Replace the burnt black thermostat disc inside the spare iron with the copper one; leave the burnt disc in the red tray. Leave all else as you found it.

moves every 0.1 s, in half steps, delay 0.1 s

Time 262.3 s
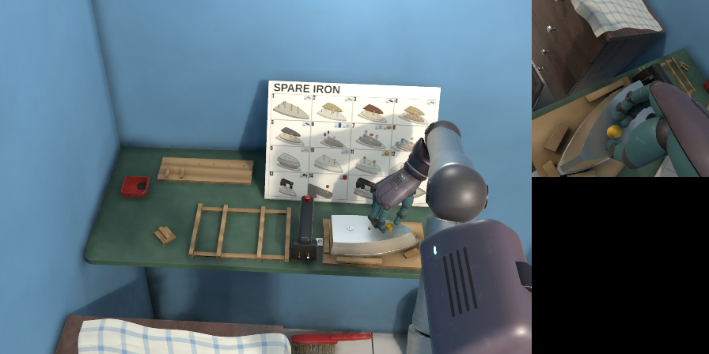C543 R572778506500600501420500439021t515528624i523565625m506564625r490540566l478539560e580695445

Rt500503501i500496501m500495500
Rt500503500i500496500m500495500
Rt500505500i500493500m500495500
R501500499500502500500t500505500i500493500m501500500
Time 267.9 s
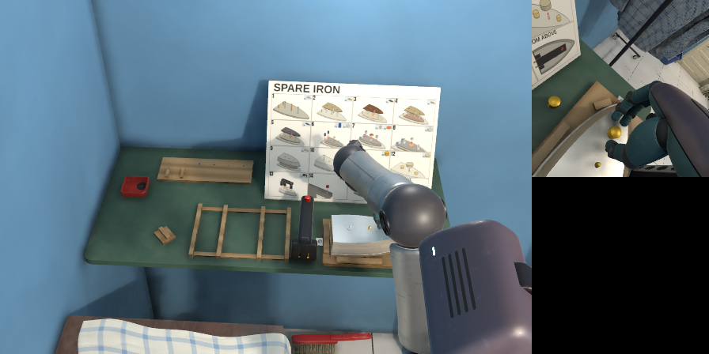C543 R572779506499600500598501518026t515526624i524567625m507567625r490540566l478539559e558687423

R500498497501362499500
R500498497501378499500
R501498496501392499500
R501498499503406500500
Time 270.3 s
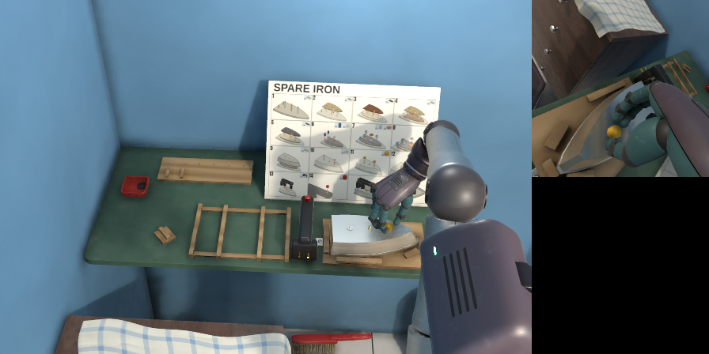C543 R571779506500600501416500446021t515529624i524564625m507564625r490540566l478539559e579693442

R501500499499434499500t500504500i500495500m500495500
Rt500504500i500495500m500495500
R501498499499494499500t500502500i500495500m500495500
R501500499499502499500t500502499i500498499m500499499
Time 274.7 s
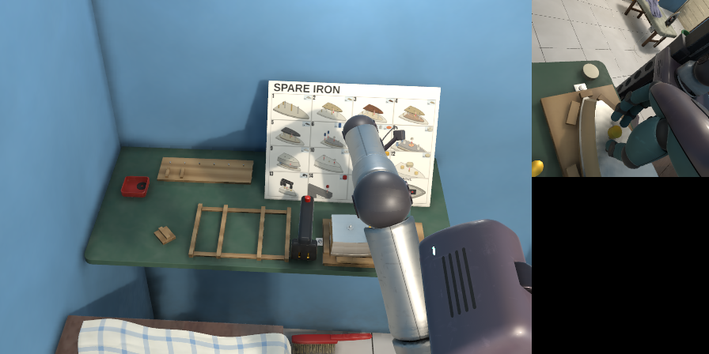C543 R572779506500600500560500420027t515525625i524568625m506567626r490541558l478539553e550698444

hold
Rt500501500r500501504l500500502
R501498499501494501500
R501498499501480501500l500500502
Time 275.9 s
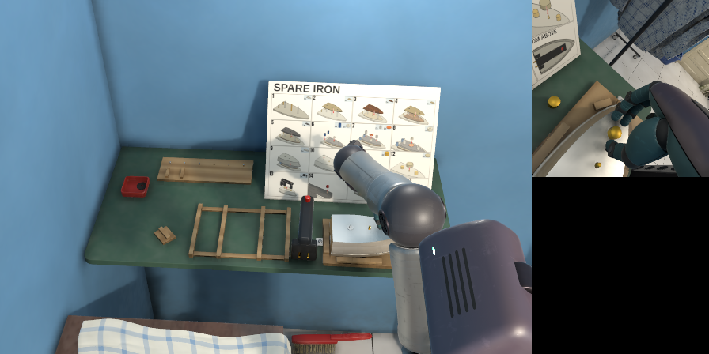C543 R572779506499600500596501528026t515526625i524567626m506568625r490540566l479539559e560685419

R500498497501362499500
R500498497503376500500
R500498497503392500500
R500498497503406500500
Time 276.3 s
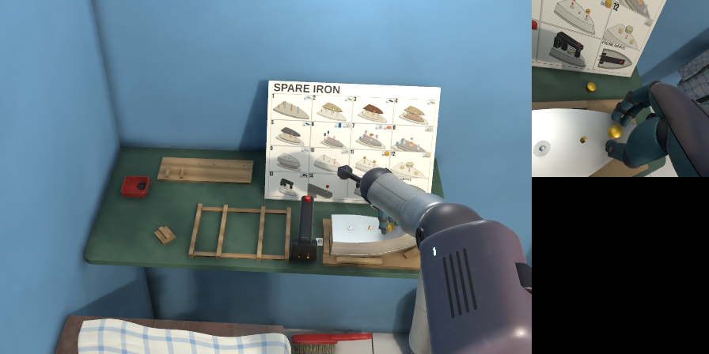C543 R571779506499600499553501585026t515526625i524567626m506568626r490540566l479539559e570682406

R501498499503422500500
R503498500503432500500
R504498501503440500500
R504498501501442499500
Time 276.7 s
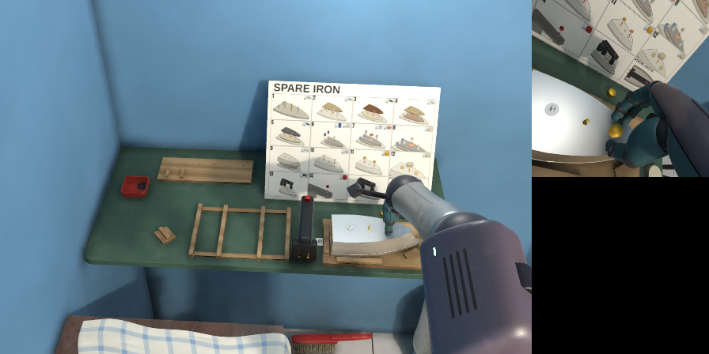C543 R571779506499600499519501598026t515526625i524567626m506568626r490540566l479539559e573682403

R504498501501442499500
R503498500501440499500
R501498501503436500500
R500498500501434501500
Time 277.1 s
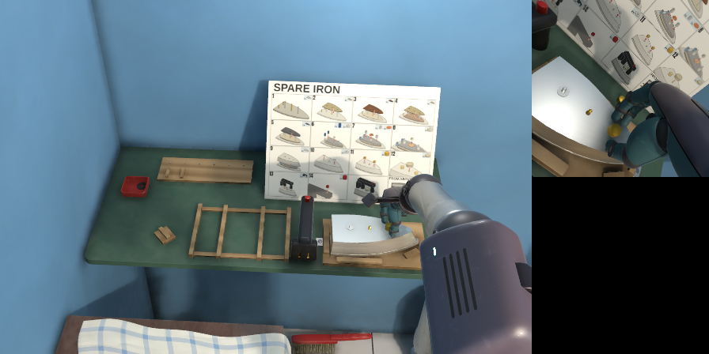C543 R572779506500600499486501599026t515526625i524567626m506568626r490540566l479539559e573682404

R499498501501432501500
R500498500501416501500
R501498501501396501500
R501498501501376501500
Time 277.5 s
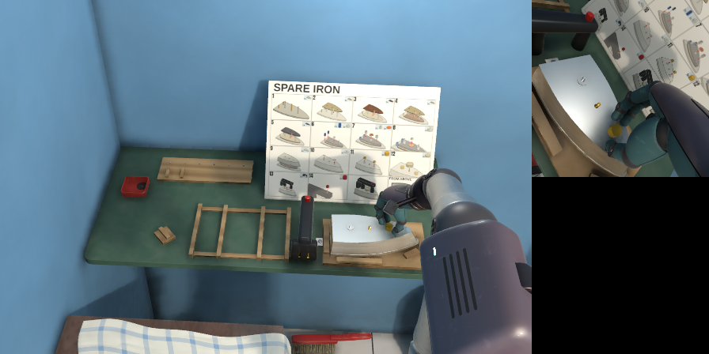C543 R572779506500600499448501585026t515526625i524567626m506568625r490540566l479539559e574682409

R500500503501364501500
R500500500501358501500
R501500499500354500500
R503500497500352500500
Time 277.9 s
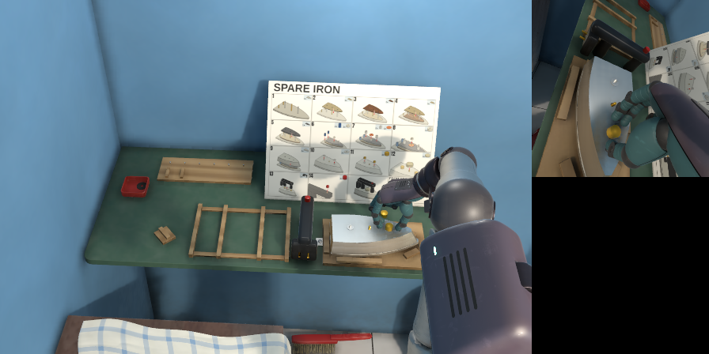C543 R571779506500600500404500527026t515526625i524567626m506568626r490540566l479539559e577686425

R503500497500352500500t500502500i500498500m500498500
R503500497500354500500t500506500i500494500m500495500
R501500499499354499500m500495500
R501500499499384499500t500505500i500494500m500494500
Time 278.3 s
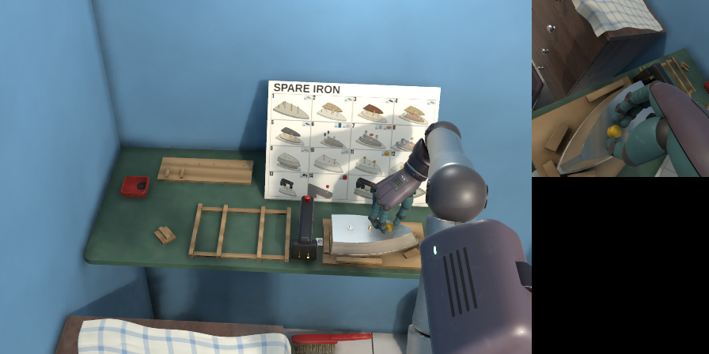C543 R572779506499600501415500448020t515529625i524564626m506565626r490540566l479539559e580693442

R500500500499428499500t500505500i500494500m500494500
R501500499499470499500t500505500i500494500m500494500
Rt500500499i500498500m500497500
R501500499500502500500t500506498i499496498m500497498r500500499
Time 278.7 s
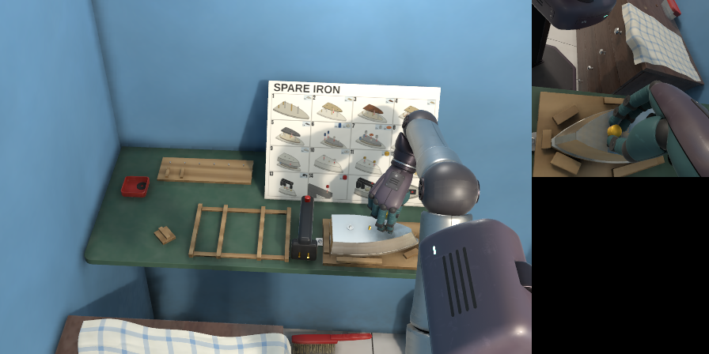C543 R572779506499600500443500418012t515532625i524559626m506559626r490540566l479539559e579698449

R501500499500504500500t501512496i499494497m500495497r500500497l500500498
R501500499500532500500t501516495i498493497m500494496
R501498499500576500500r500500497l501500497
R501498499500616500500i498493498m500493497r500500497
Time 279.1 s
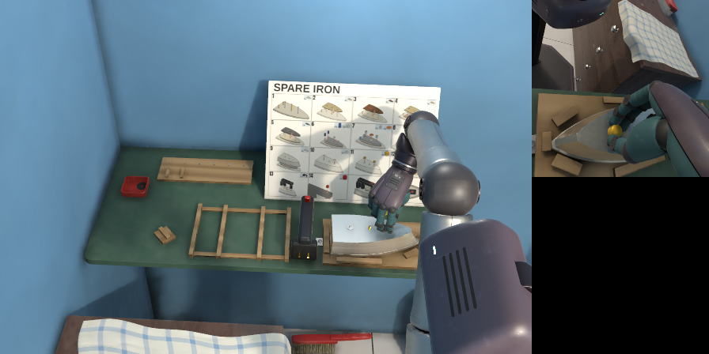C543 R572779506499600500436500423010t515534624i524558625m506559625r490540564l479539558e579697449

R500498497500638500500l501501497
R500498497500646500500t502514496r500500497
R501496499501648501500
R501496499501650501500r500501497l500500498
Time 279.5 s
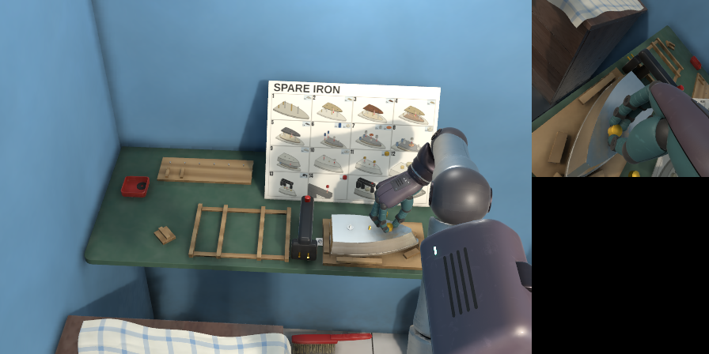C543 R572779506500600500401500488010t514534624i524558626m507559625r490540560l479540554e580691438

R501498499501650501500
R501498499501644501500
R501498499501636501500t503515495r500501498l500501498
R503498500501624501500
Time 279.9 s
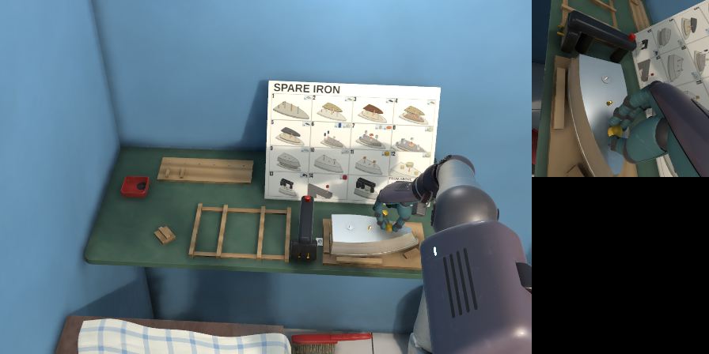C543 R571779506500600500424500564010t513534624i524558626m507559625r490541558l479540553e576684420

R503496500501602501500
R503496500501582501500t505514496r499501499l500501499
R501496501503568500500
R501496501503562500500
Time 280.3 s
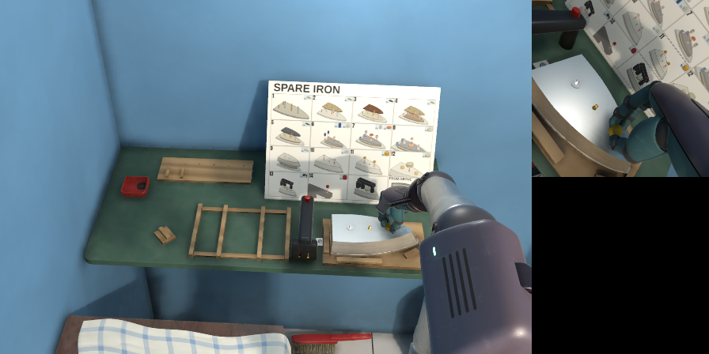C543 R571779506500600499470501595009t513535624i524558626m507560626r490542556l478541551e574682407

R501496501501560501500
R501496501501558501500
R501496501501558501500
R501496501500560500500t506513496i498492497m499491496r500501500
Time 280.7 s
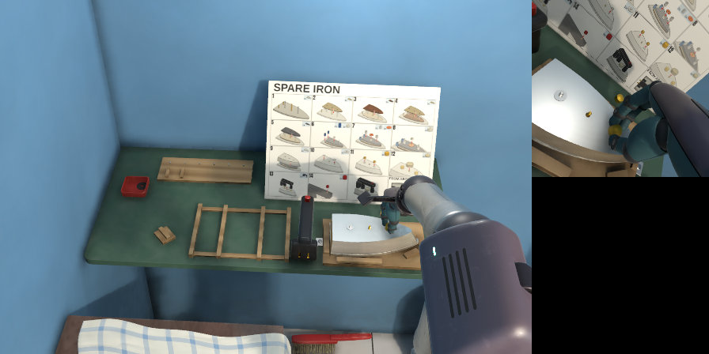C543 R571779506499600500503500600010t513535624i524558626m507560626r490542556l478542551e573682403

R501496501500560500500
R501498501500564500500
R503498500500580500500
R504496501501596499500
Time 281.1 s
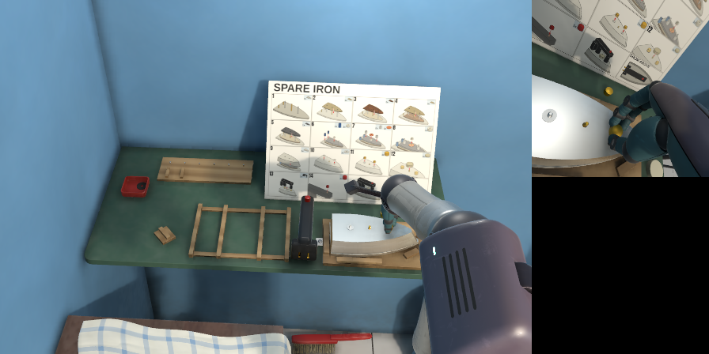C543 R571779506499600499536501593009t515534624i524558625m506560626r490543556l478542551e572682403

R504496501501614499500
R504496501501630499500
R504496501501642499500t505514495i499495498
R504498498500648500500
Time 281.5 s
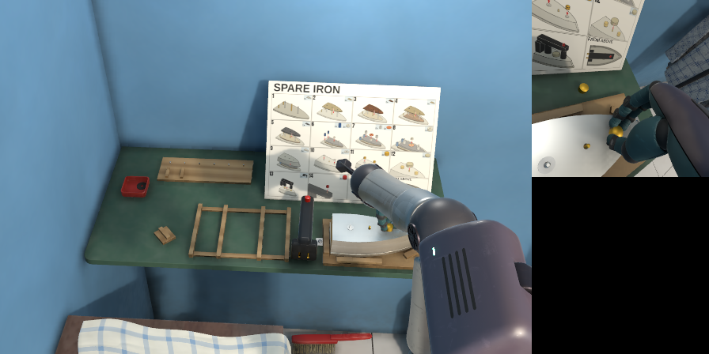C543 R571779506499600500584501554009t517534625i523555625m506560626r490543556l478542551e566683411

R504498496500650500500
R503500494499650501500t497512496i500499500m499490495
R498500496499650501500i500498500m499493497
R497500497499648501500t496506498
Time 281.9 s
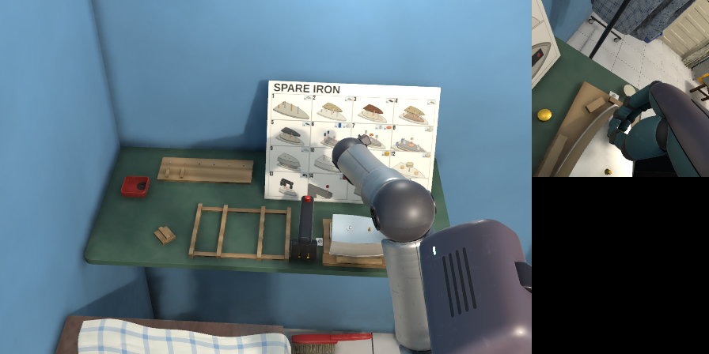C543 R573779506500600501597501474000t520543622i523554624m506558625r490543556l478542551e555689428

R494502497497624503500t497503499i499498499m500495497l500500501
R491502498497580503500t497495501i500504500m500499498r500498504l500500503
R491502498497540503500t497486503i501511501m500504499r500496506l501498507
Rt497484503i501512501m499505499r500498505l501498504
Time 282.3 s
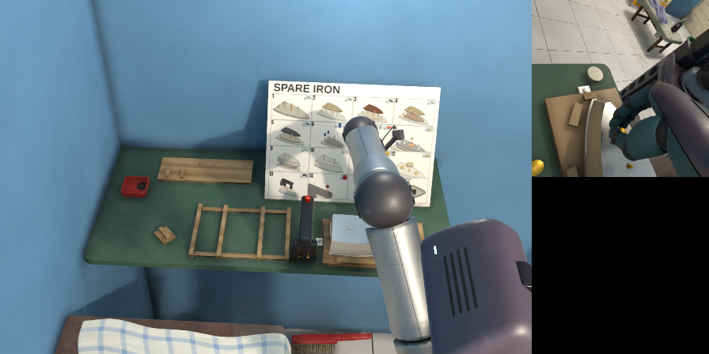C543 R573779506501600500562500422003t518542622i523556624m507564626r490542558l478542553e550697442

Rt497485502l500499503
Rt499493500r500500502l500500502
Rt500498500i500502500r500500502
Rr500500502
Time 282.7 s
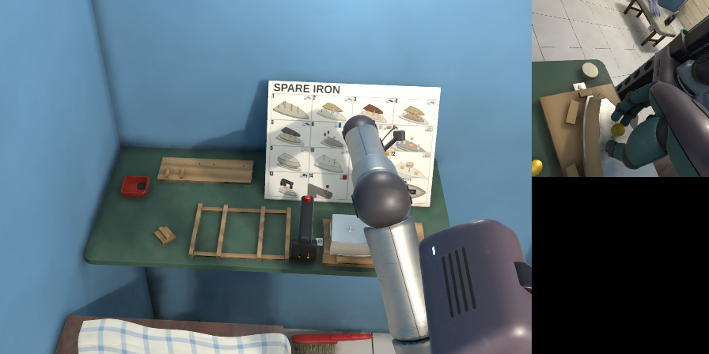C543 R571779506500600500559500419027t515526624i524567625m506568625r490540563l478540557e550698444

R501498499501498501500r500500502l500500501
R501498493500486500500r500500502
R501498487500466500500r500500502
R501498487500432500500l501499501
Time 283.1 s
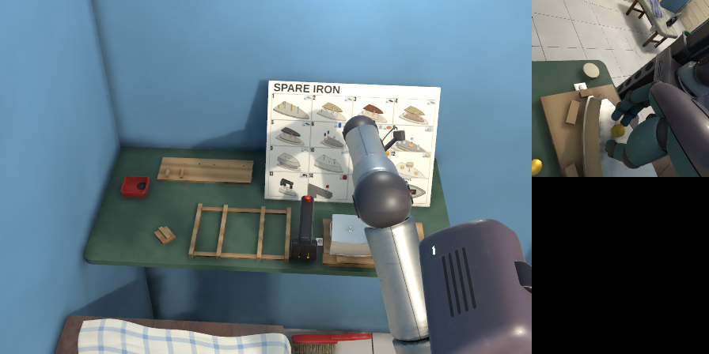C543 R572779506500600500562500422026t515526624i524568625m506568625r490540565l478540559e550698443

R501498490501400499500
R500498494501376499500
R500498497501366499500
R499498499500362500500
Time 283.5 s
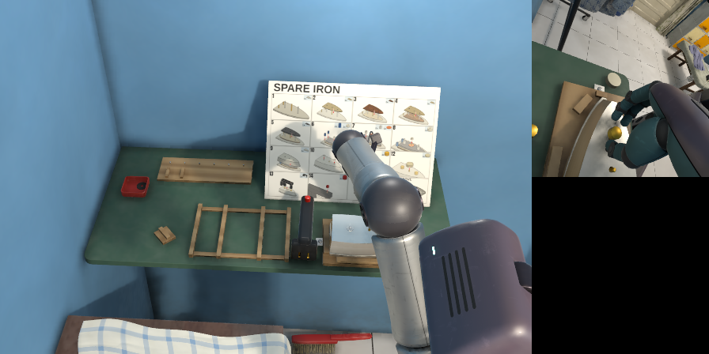C543 R572779504500600500594500465026t515526624i524568625m506568625r490540566l479539559e551692433

R499498499500362500500
R499498499501362499500
R499498499501362499500
R499498499503368500500
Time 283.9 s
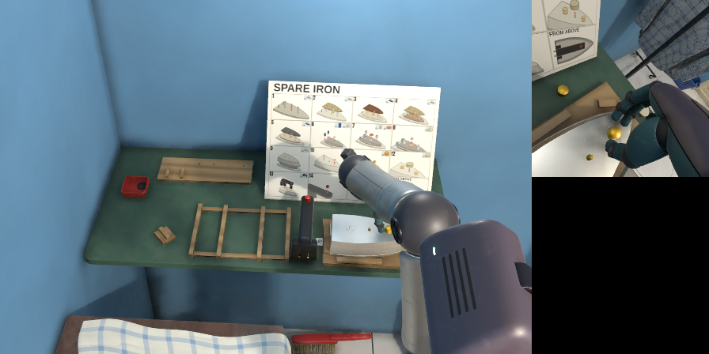C543 R572779504499600500592501540026t515526624i524568625m506568625r490540566l479539559e561685417

R500498497503374500500
R500498497503390500500
R501498499503412500500
R503498500503428500500
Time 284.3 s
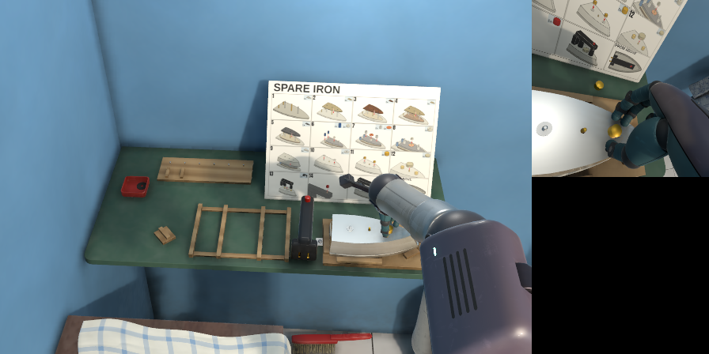C543 R571779504499600499545501589026t515526624i524568625m506568625r490540566l479539559e571682404

R504498501503438500500
R504498501501442499500t500505500i500496500m500495500
R504498501501442499500
R504498501501442499500t500505500i500495500
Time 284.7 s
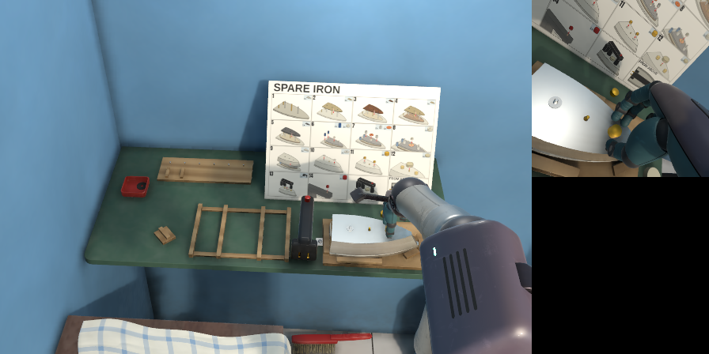C543 R571779504499600499512501599022t515528625i524566625m506565625r490540566l479539559e573682401

R503498500501442499500t500505500i500495500m500495500
R503498500503442500500t500505500i500495500m500495500
R500498500501448501500t500505500i500495500
R501498501501464501500t500499500i499500500m500495500
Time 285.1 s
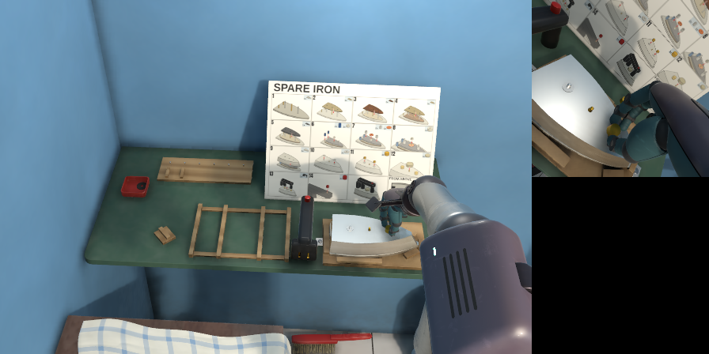C543 R572779504500600500476500597012t515533625i524561626m506559625r490540566l479539559e573682403

R499498501501482501500t500503499i499497499m500499500
R500498500500496500500t500509497i499495498m500498498r500500499l500500499
R500500500500502500500t500514496i499493498m500498498r500500497l500500497
R500500500500504500500t500513496i499494498m500497498l501500497
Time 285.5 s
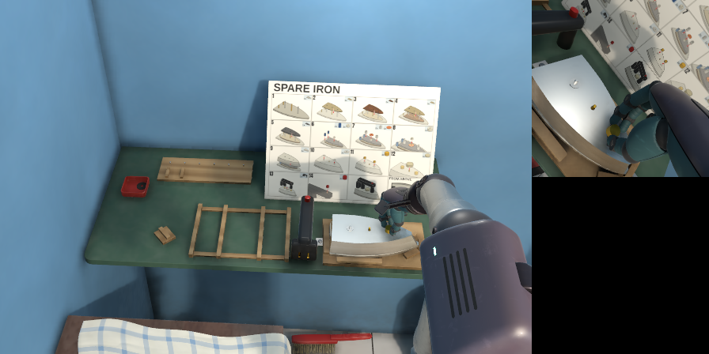C543 R572779504500600500470500595011t515534625i524560625m506558625r490540565l479539558e573682404

R500500500500510500500r500500497
R501498499500524500500t501511497r500500497l501501497
R501498499500540500500
R501498499500550500500r500500497
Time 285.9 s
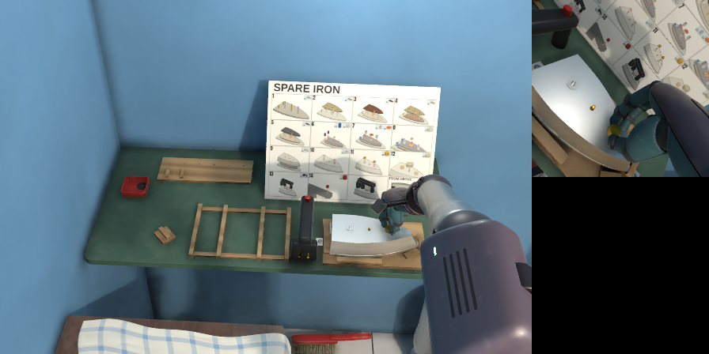C543 R572779504500600500477500597010t515535624i524561625m506558625r490540562l479540555e573682404

R500498500500554500500t502510497r500500497l500500498
R499498501501556501500
R499498501501558501500
R499498501501560501500t505510497m500495498r500501498l500501498
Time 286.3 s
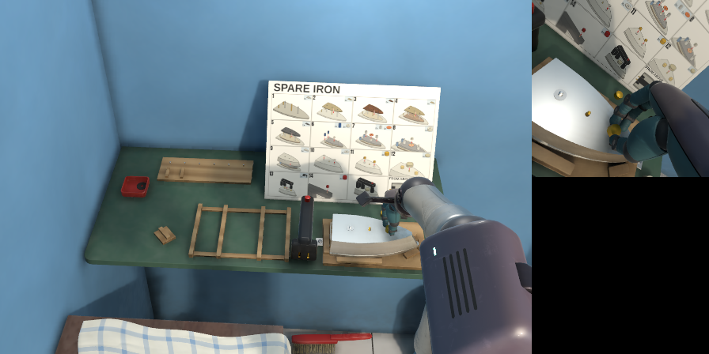C543 R571779504500600499507501600010t513535624i524560625m506559625r490540559l479540553e574682401

R501498501500562500500t506512496i499494498
R501498501501564499500t507513496i499493498m500493497
R501498501501576499500t507514496r500501499l500501499
R501500501500596500500i498493498
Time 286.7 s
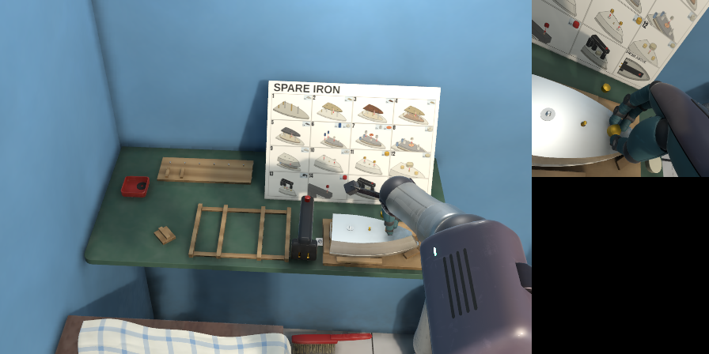C543 R572779504499600500540501592009t512535624i525560625m506559625r490541557l479541551e573682402

R500500503500618500500t508514496r499501499
R500500503500632500500i498492497r499502499
R500500503500640500500
R500500500500642500500t510514496i498491497m500499500
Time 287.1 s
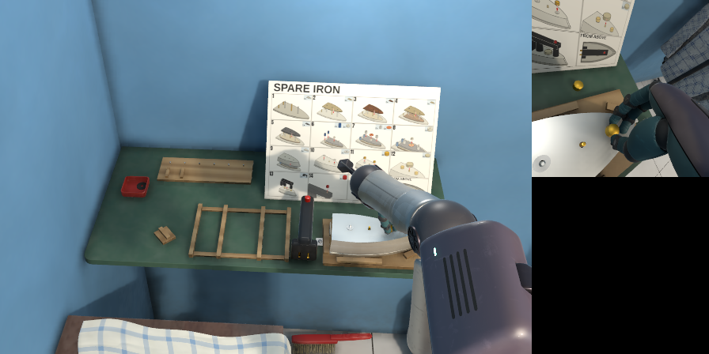C543 R572779504499600500591501542005t511537624i525560625m506554623r490542556l478542551e563684414

R500500500499644499500
R500502500497644500500t512512496m500499500e438552611
R499504501497644500500t505510497i498492498
R501506501497644503500t504504499i499496499m500500501r500500501l500500501
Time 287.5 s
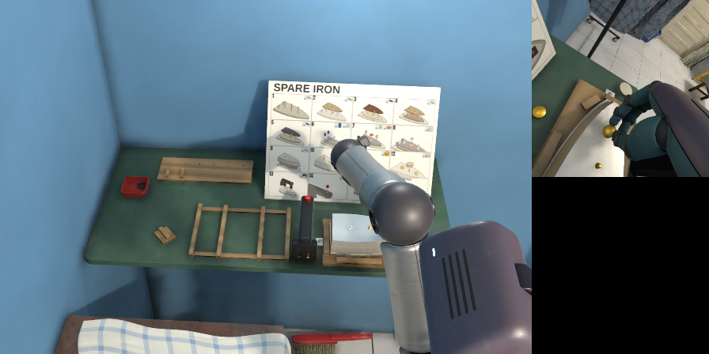C543 R572778504500600501596500474000t512542622i524557625m506554623r490543556l478542551e554689426

R501506501497624503500t504501500i500498500m500502501
R501506501497584503500t505495501i500504500m500506501r500499504l501498502
Rt505487502i500510501m500511501l500499504
Rt505484503i501511501m500511501r500498507l500498505
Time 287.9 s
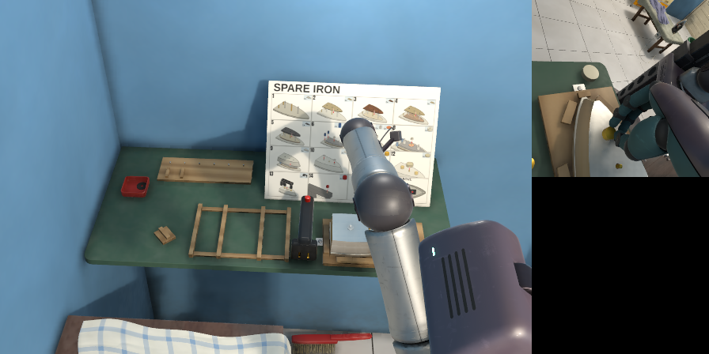C543 R571778504500600501563500422000t510542622i523557624m506557624r490542558l478541552e550696440

Rt506482503i500508501r500500504l500499504
Rt507484502r500501504
Rt506490501i500501500r500500502l501500502
Rt501499500
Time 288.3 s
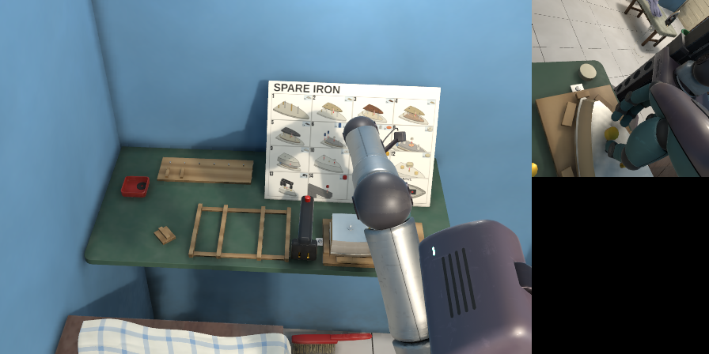C543 R572779505500600500560500420030t517522624i523567626m506567625r490542564l478539557e550698442

Rt499503500l501500502
Rt498505500r500499501
R500500497
Rl500500501
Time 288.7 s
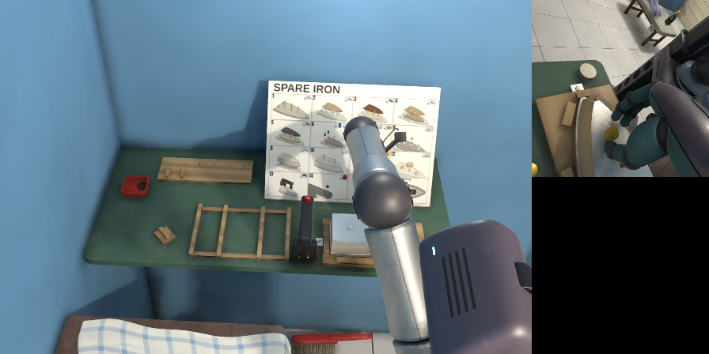C543 R572779505500600500560500420027t516525624i524567625m506567625r490541565l479539559e550698442

hold
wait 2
R501472499500498500500
R502446504500492500500t500499500i500501500m500501500
R502434518500472500500
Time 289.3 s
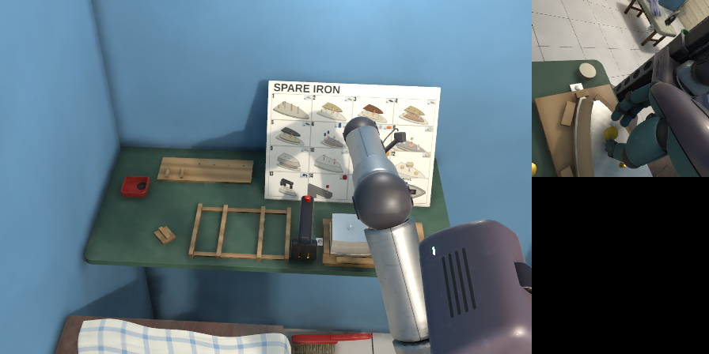C543 R571778504499600500560500420026t515526624i524567625m506567625r490540566l479539560e550697442

R503442535500450500500
R504462552501426499500
R506480565501410499500
R507492573501400499500
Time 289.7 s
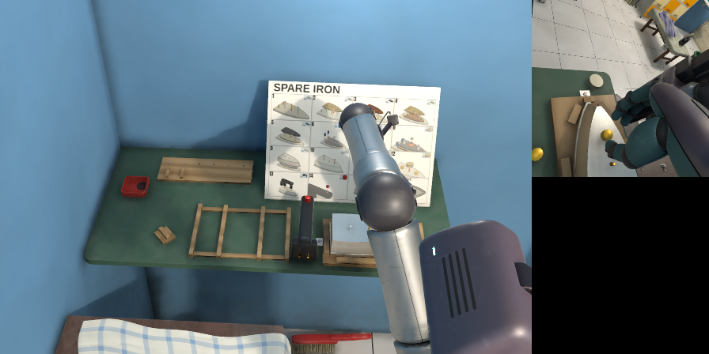C543 R572769509499600500576500435028t515525624i524568626m506568625r490540566l479539560e550696439

R507496576501394499500
R506502575501394499500
R507514570501400499500e526482483
R505542558501418499500
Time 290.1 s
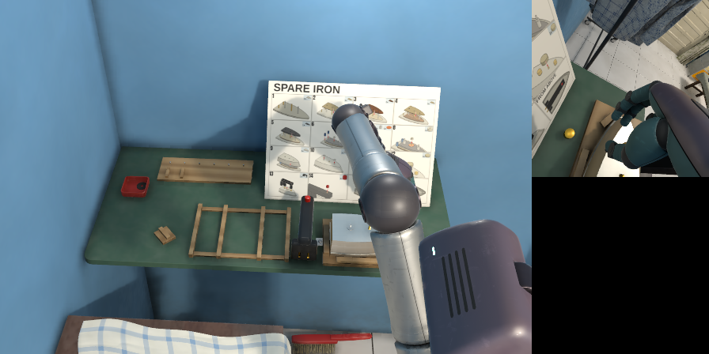C543 R573768521499600500599501487028t515525624i524568626m506568625r490540566l479539560e552694437

R504570544501438499500
R503590524500462500500
R502590510
R501566501
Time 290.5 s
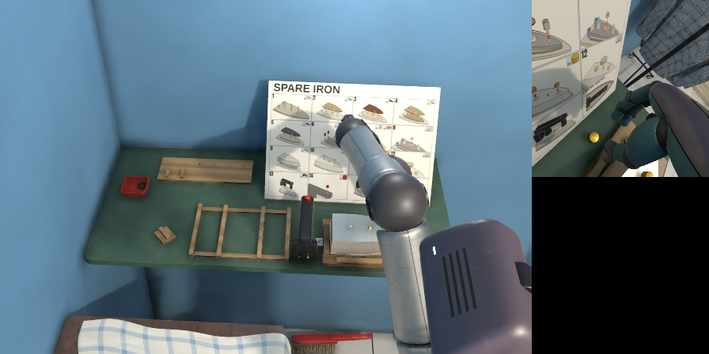C543 R573779530500600499596500527028t515525624i524568626m506568625r490540566l479539560e554694438

hold
R501512499
hold
hold
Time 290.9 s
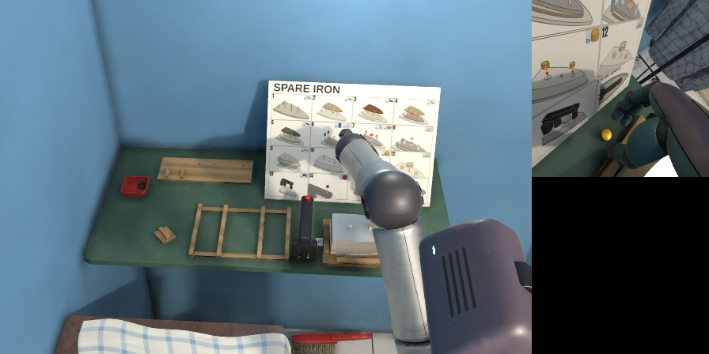C543 R573785530500600500596500529028t515525624i524568626m506568625r490540566l479539560e553695440

hold
R500514500
R500528500501500501500
R500538500
R501538499
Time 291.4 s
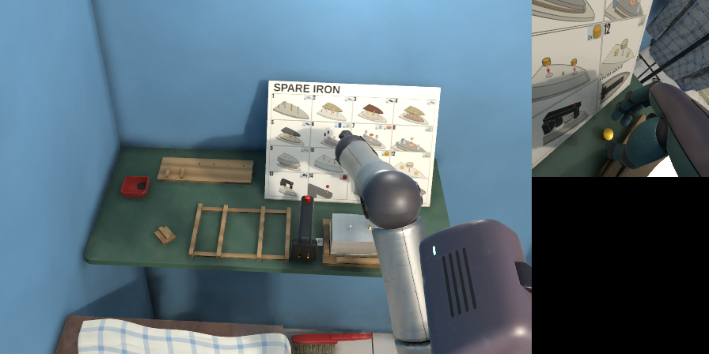C543 R573787530500600500596500529028t515525624i524568626m506568625r490540566l479539560e552695441

R501528499
hold
hold
Rt500506500i500494500m500495500
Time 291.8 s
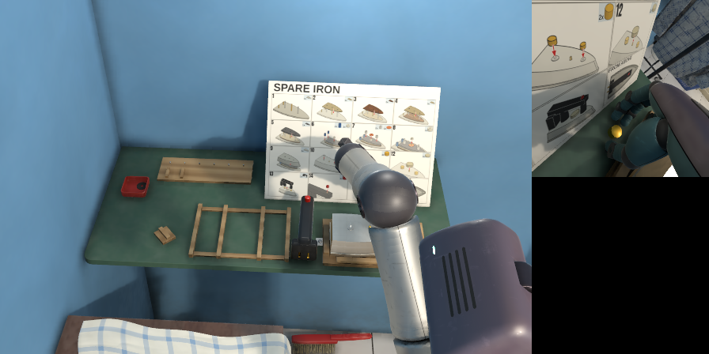C543 R573792530500600500596500529028t515525624i524568626m506568625r490540566l479539560e551697442

hold
Ri500494500
Rt500505500i500494500m500495500
Rt500504500i500494500m500495500
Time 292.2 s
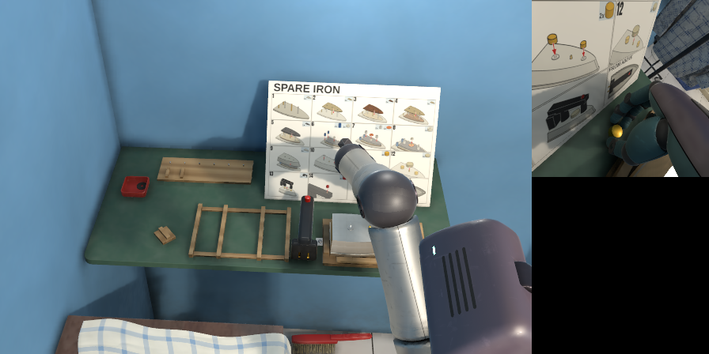C543 R573793530500600500596500529017t515531625i524562626m506563625r490540566l479539560e551697442

Rt500505500i500494500m500495500
Rt500501499i500498499m500499499
Rt500506498i499498499m500498499l500500499
Rt501511496i499496498m500497498r500500497l500500497
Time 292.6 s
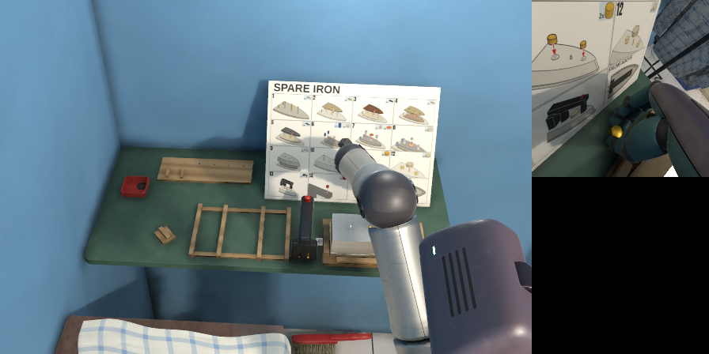C543 R573792530500600500596500529012t515532625i524558626m506560626r490540566l479539560e551697442

Rt501513496i499495498m500495498l501500497
Ri499494498r500500497
Rr500500497l501501498
Rm500494498l501501498
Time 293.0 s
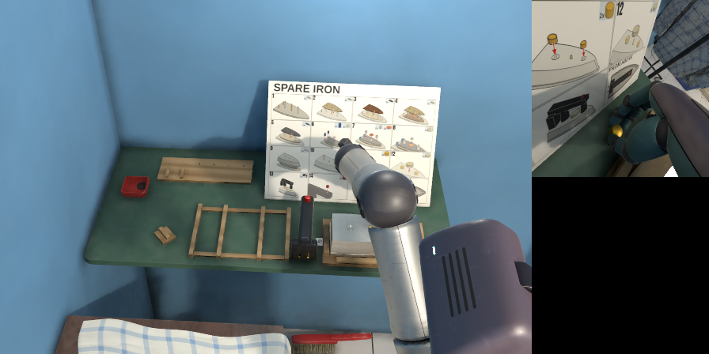C543 R573793530500600500596500529010t515534624i524558625m506560625r490540563l479539557e551697442

Rr500500497l500500498
Rr500500497l500500498
hold
Rr500501497l500501498
R501482499
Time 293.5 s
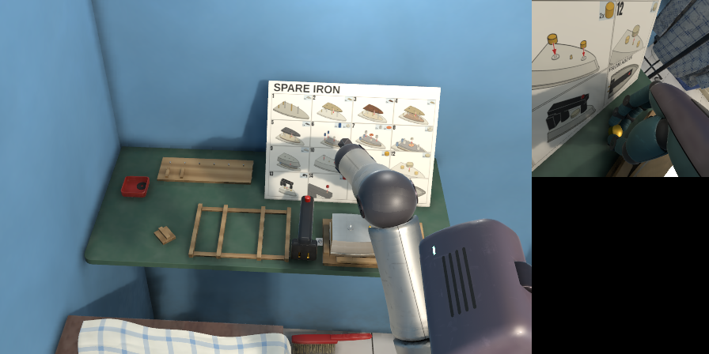C543 R573793530500600500596500529010t515534624i524558625m507560625r490540559l479540554e551697442

R501456499
R500426497501492499500r500501499l500501498
R497408495501480499500
R492414491500458500500
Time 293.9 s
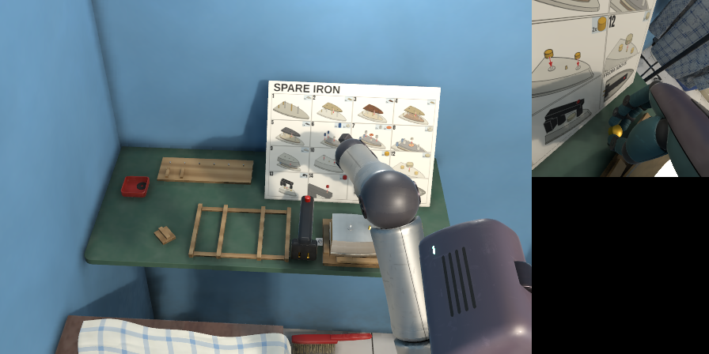C543 R573785530500600501595500530010t515534624i524558625m507560625r490541557l478541551e553694438

R486436485500436500500r499501499
R483462483500416500500
R479482479500404500500
R480492477501398499500
